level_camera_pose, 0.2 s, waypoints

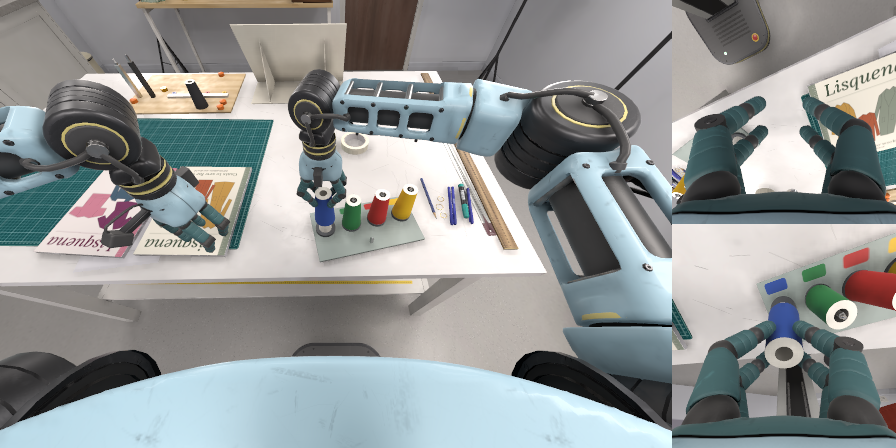R -29 405 334, 1 100 0, 100 -1 -7, 16, tips 19 -16 131, 19 17 131, -19 17 130, -19 -19 130. L -245 361 209, 0 100 0, -92 0 40, 37, tips 18 27 131, 19 -27 131, -19 -27 131, -19 27 131. Base. Head 0 57. Camera 558, 0 84 54, 100 0 0
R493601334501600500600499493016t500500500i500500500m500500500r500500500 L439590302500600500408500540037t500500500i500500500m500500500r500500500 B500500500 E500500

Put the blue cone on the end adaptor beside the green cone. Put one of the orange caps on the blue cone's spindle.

R493607334500600501600500493002t500507497i502484494m502485494r502518493 Li500501500
